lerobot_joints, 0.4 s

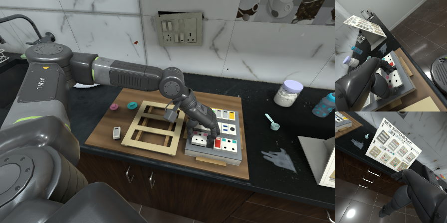R joints -33 69 70 120 91 -89 -1, 307 -464 225, 0 0 -100, 97 24 0, 96, tips 15 -12 123, 21 106 124, 4 106 125, -13 107 122, -28 104 102. L joints 94 64 -103 119 95 -44 -14, 389 169 79, -2 0 -100, -41 91 1, 43, tips 14 -17 124, 24 -75 125, 7 -76 125, -10 -43 56, -22 -41 51. Torso joints 306. Base. Head 38 44. Camera 69 49 539, 54 44 -72, 61 -79 -2
{"right_j1.pos": -33.1, "right_j2.pos": 69.1, "right_j3.pos": 69.5, "right_j4.pos": 119.6, "right_j5.pos": 91.1, "right_j6.pos": -89.4, "right_j7.pos": -1.3, "right_grip.pos": 100, "right_thumb_x.pos": 15.0, "right_thumb_y.pos": -12.1, "right_thumb_z.pos": 123.1, "right_index_x.pos": 21.1, "right_index_y.pos": 105.7, "right_index_z.pos": 124.2, "right_middle_x.pos": 4.0, "right_middle_y.pos": 106.4, "right_middle_z.pos": 125.3, "right_ring_x.pos": -12.5, "right_ring_y.pos": 106.7, "right_ring_z.pos": 121.6, "right_little_x.pos": -28.2, "right_little_y.pos": 104.4, "right_little_z.pos": 102.2, "left_j1.pos": 93.9, "left_j2.pos": 63.5, "left_j3.pos": -102.8, "left_j4.pos": 119.3, "left_j5.pos": 95.2, "left_j6.pos": -44.4, "left_j7.pos": -14.1, "left_grip.pos": 45, "left_thumb_x.pos": 14.2, "left_thumb_y.pos": -17.1, "left_thumb_z.pos": 124.3, "left_index_x.pos": 24.1, "left_index_y.pos": -75.2, "left_index_z.pos": 125.4, "left_middle_x.pos": 6.5, "left_middle_y.pos": -75.6, "left_middle_z.pos": 125.4, "left_ring_x.pos": -10.0, "left_ring_y.pos": -43.2, "left_ring_z.pos": 56.1, "left_little_x.pos": -21.8, "left_little_y.pos": -41.4, "left_little_z.pos": 50.7, "t1.pos": 306.2, "forward.pos": 0.0, "left.pos": 0.0, "turn_left.pos": 0.0, "pan.pos": 37.9, "tilt.pos": 44.4}

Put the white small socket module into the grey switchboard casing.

{"right_j1.pos": -33.1, "right_j2.pos": 69.1, "right_j3.pos": 69.5, "right_j4.pos": 119.6, "right_j5.pos": 91.1, "right_j6.pos": -89.4, "right_j7.pos": -1.3, "right_grip.pos": 100, "right_thumb_x.pos": 14.9, "right_thumb_y.pos": -12.0, "right_thumb_z.pos": 123.1, "right_index_x.pos": 21.1, "right_index_y.pos": 105.6, "right_index_z.pos": 124.3, "right_middle_x.pos": 3.9, "right_middle_y.pos": 106.3, "right_middle_z.pos": 125.3, "right_ring_x.pos": -12.6, "right_ring_y.pos": 106.7, "right_ring_z.pos": 121.6, "right_little_x.pos": -28.2, "right_little_y.pos": 104.3, "right_little_z.pos": 102.2, "left_j1.pos": 92.5, "left_j2.pos": 63.2, "left_j3.pos": -103.2, "left_j4.pos": 118.8, "left_j5.pos": 94.2, "left_j6.pos": -43.2, "left_j7.pos": -14.5, "left_grip.pos": 30, "left_thumb_x.pos": 17.6, "left_thumb_y.pos": -51.1, "left_thumb_z.pos": 114.3, "left_index_x.pos": 22.4, "left_index_y.pos": -59.0, "left_index_z.pos": 122.1, "left_middle_x.pos": 6.0, "left_middle_y.pos": -60.0, "left_middle_z.pos": 121.0, "left_ring_x.pos": -10.1, "left_ring_y.pos": -43.5, "left_ring_z.pos": 56.0, "left_little_x.pos": -21.4, "left_little_y.pos": -41.5, "left_little_z.pos": 50.6, "t1.pos": 306.2, "forward.pos": -0.1, "left.pos": 0.2, "turn_left.pos": 0.0, "pan.pos": 37.9, "tilt.pos": 44.4}
